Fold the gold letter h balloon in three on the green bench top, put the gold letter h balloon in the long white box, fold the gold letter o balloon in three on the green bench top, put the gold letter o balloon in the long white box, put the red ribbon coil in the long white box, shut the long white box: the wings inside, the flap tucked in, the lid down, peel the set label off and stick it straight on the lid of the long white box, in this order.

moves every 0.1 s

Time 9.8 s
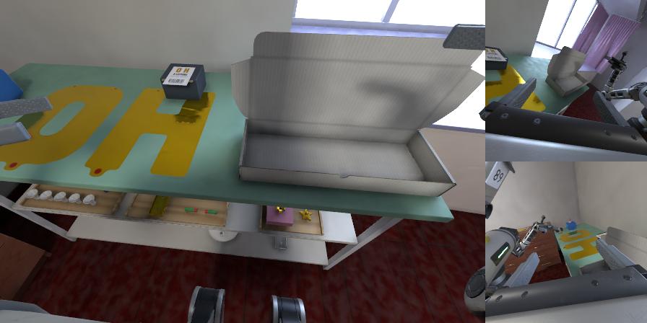C551 R547525291407507535535496594110e593590252 L430548305589509546546474415110e391585222

hold
B500500498
B499500492
B498500483
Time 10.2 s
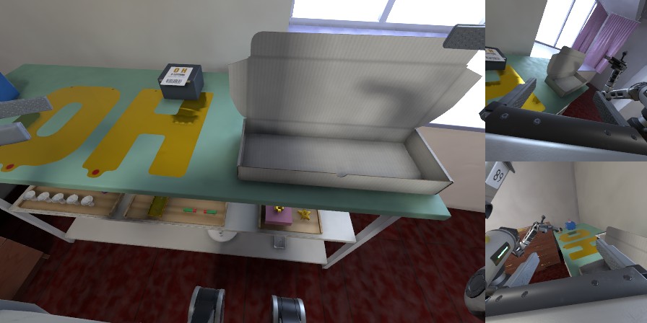C551 R547525291407507535535496594110e593590253 L430548305589509546546474415110e391585222

B496500474
B495500466
L501500500 B494500459
R501500500 B494500453
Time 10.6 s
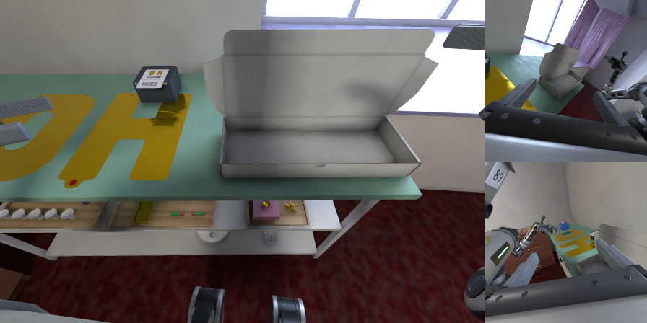C551 R547525291407507535535496594110e593590252 L430548305589509545546474415110e391585222

B493501446
B492501440
L500500500 B491500434
R500500499 B490500430
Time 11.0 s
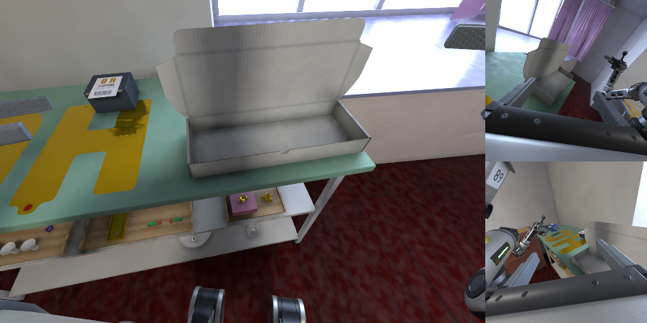C551 R547525291407507535535496594110e593590252 L430548305589509545546473415110e391585222

B489501426
B489501423
B489501421
B490501420
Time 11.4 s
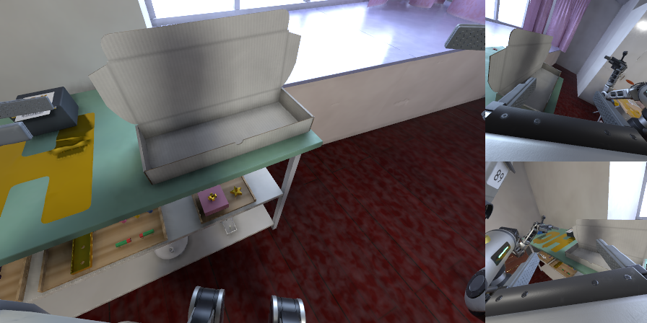C551 R547525291407507535535496594110e592590255 L430548305589509545546474415110e391585220

R500500500 L500500500 B489501420
B489501421
B489501422
B490501424
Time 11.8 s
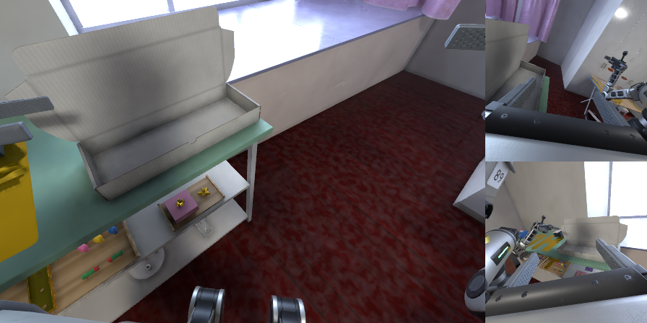C551 R547525291407507535535496594110e592590255 L430548305589509545546474415110e391585220

B490500427
B491500432
B491500436
L499500500 B492501442
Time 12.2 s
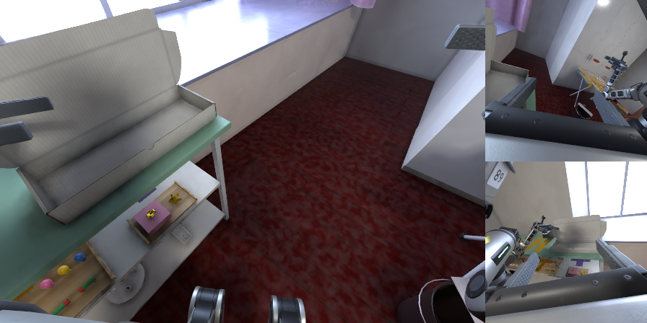C551 R547525291407507535535496594110e593590252 L430548305589509545546474415110e391585222

B493501448
B494500455
B495500462
B496500469
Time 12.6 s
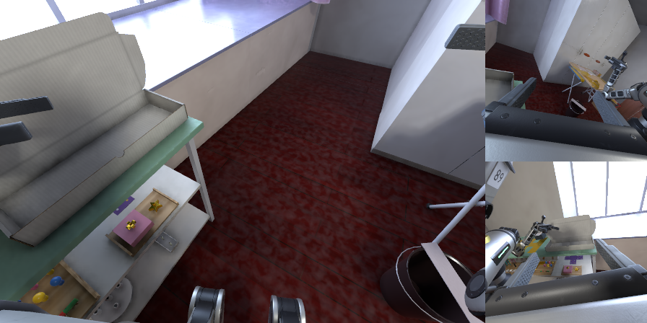C550 R547525291407507535535496594110e593590253 L430548305589509545546474415110e391585221

R499500501 L499500500 B497500477
R499500501 B498500486
L499500499
B496500499
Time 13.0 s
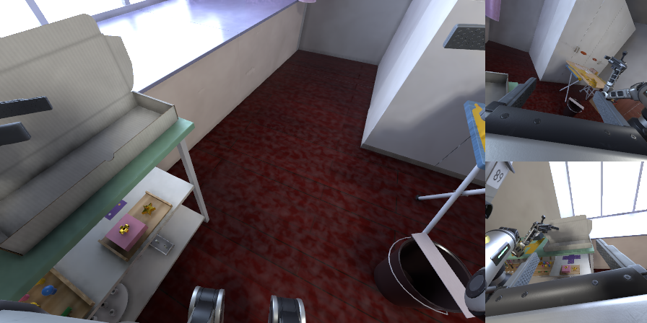C551 R547525291407507535535496594110e593590252 L430548305589509546546474415110e391585222

B488500500
B478500500
B468500500
B460500499
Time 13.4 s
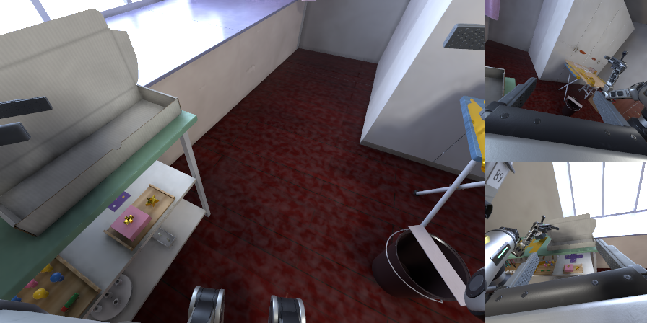C551 R547525291407507535535496594110e593590254 L430548305589509545546473415110e392585224

B453500499
B447500500
B441500500
B437500499
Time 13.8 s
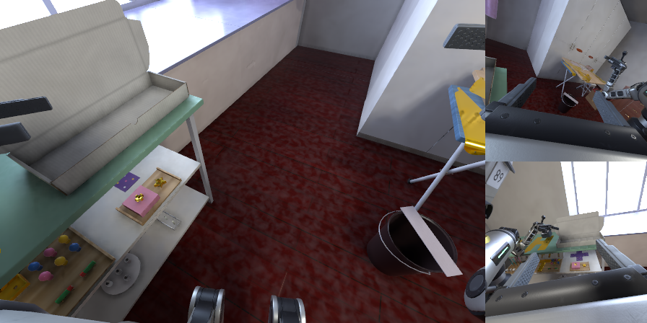C551 R547525291407507535535496594110e594590255 L430548305589509545546473415110e392585226

B435500499
B433500499
B433500500
B434500500
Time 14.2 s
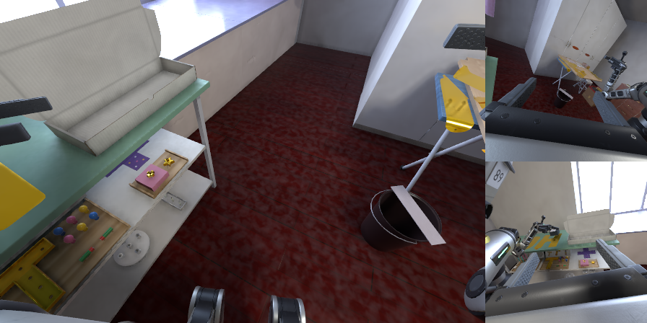C550 R547525291407507535535496594110e594590256 L430548305589509546546474415110e392585226

B437500499
B441500499
B446500500
B452500500
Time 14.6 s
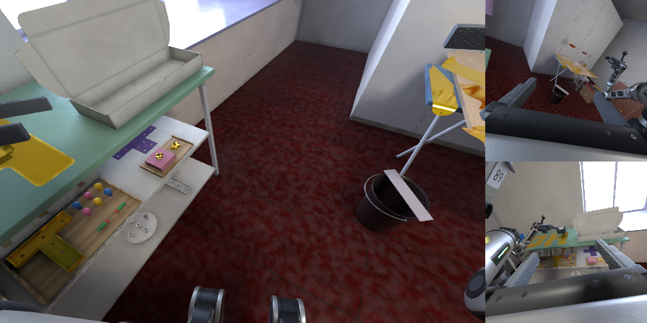C550 R547525291407507535535496594110e593590252 L430548305589509546546474415110e391585222

B460500499
B468500499
B476500500
B485500500
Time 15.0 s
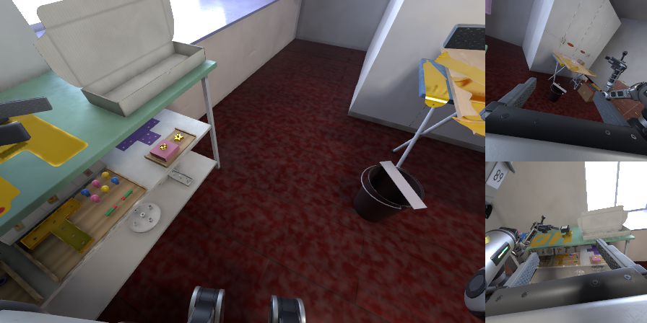C550 R547525291407507535535496594110e593590253 L430548305589509546546474415110e391585223

B494500501
B501500505
B505500512
B508500521
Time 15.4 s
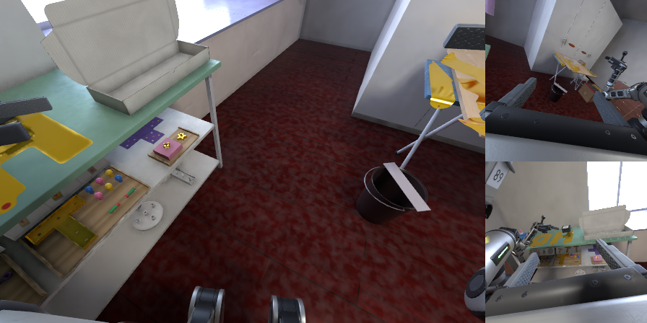C551 R547525291407507535535496594110e593590252 L430548305589509546546474415110e391585222

R499500500 B511501530
B514501538
R499500501 L499500500 B517501545
B520501552
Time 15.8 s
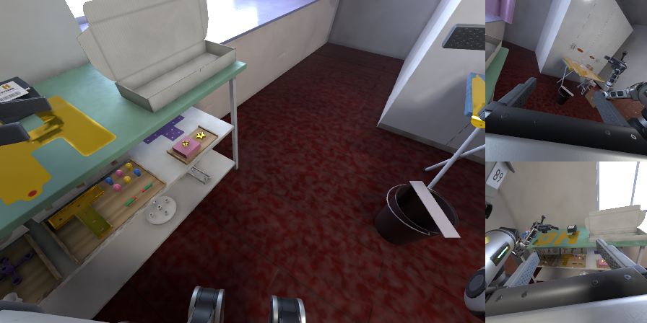C550 R547525291407507535535496594110e594590249 L430548305589509546546474415110e391585223

B522501559
B524501565
B526501569
B528502573
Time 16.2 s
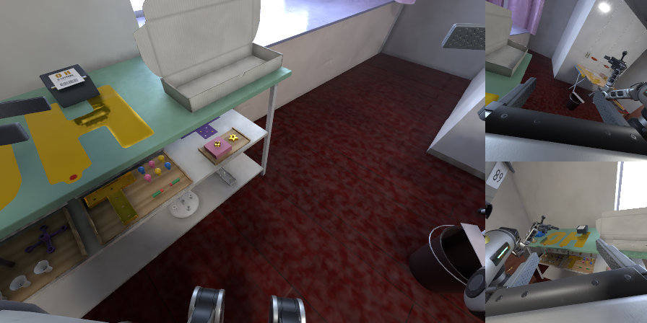C551 R547525291407507535535496594110e594590248 L430548305589509546546474415110e391585224

B529502576
B530502578
L500500499 B530502580
B530503580
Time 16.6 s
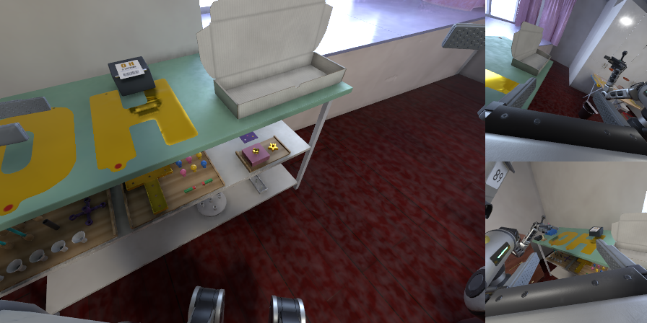C551 R547525291407507535535496594110e594590247 L429548305589509546546474415110e391585224

R499500500 B530503579
B529502577
B528502574
L500500500 B526502571
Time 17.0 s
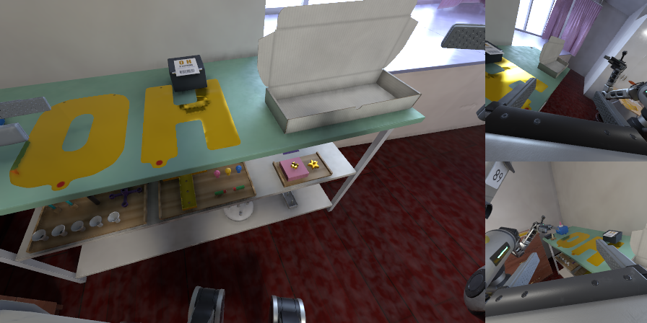C551 R546525291407507535535496594110e594590248 L430548305589509546546474415110e391585223

B525501566
B523501561
B521501555
B518501548
